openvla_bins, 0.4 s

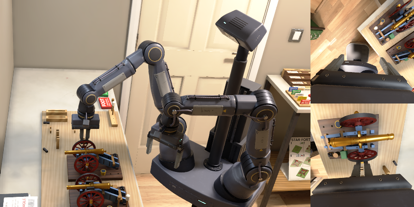R -299 156 1830, -13 86 50, -97 0 -26, 10. L 27 195 1573, -14 85 51, -83 -38 41, 110. Base. Camera 1208, 14 -85 -50

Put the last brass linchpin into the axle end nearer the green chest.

127 129 129 128 125 127 1 128 128 128 128 128 128 255 128 128 128
